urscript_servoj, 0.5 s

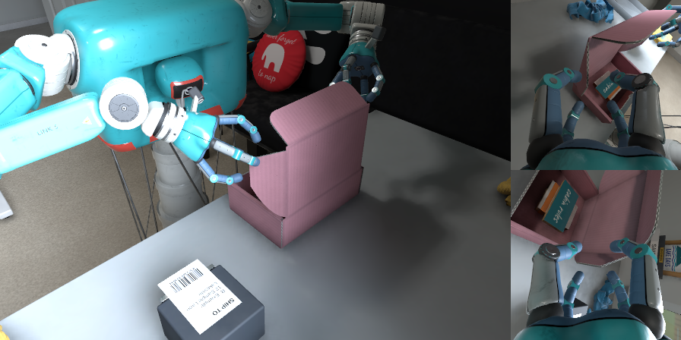R joints 65 63 -48 122 78 -47 80, 480 -93 198, 42 71 -56, 90 -26 35, 57, tips 0 -35 123, 35 0 123, 0 35 123, -36 0 123. L joints 42 77 -24 124 -85 48 -28, 467 212 205, 46 -69 -55, -6 -65 76, 58, tips 0 35 123, 35 0 123, 0 -37 124, -35 0 123. Torso joints 362. Camera 926 -427 575, -63 50 -59, 64 77 -2
servoj([1.1360, 1.0971, -0.8312, 2.1302, 1.3533, -0.8231, 1.3988]) # right
rq_move(140) # right
set_thumb([0.000, -0.035, 0.123]) # right
set_index([0.035, 0.000, 0.123]) # right
set_middle([0.000, 0.035, 0.123]) # right
set_ring([-0.036, 0.000, 0.123]) # right
servoj([0.7261, 1.3384, -0.4131, 2.1668, -1.4889, 0.8400, -0.4970]) # left
rq_move(137) # left
set_thumb([0.000, 0.035, 0.123]) # left
set_index([0.035, 0.000, 0.123]) # left
set_middle([0.000, -0.037, 0.124]) # left
set_ring([-0.035, 0.000, 0.123]) # left
set_torso([0.362])

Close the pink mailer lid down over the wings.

servoj([1.1619, 1.0267, -0.7949, 1.6748, 2.0140, -1.0880, 0.9448]) # right
servoj([0.8544, 1.2132, -0.4636, 1.7089, -1.0514, 1.2162, -0.7379]) # left
rq_move(141) # left
set_thumb([0.000, 0.036, 0.123]) # left
set_index([0.035, 0.000, 0.124]) # left
set_middle([0.000, -0.035, 0.124]) # left
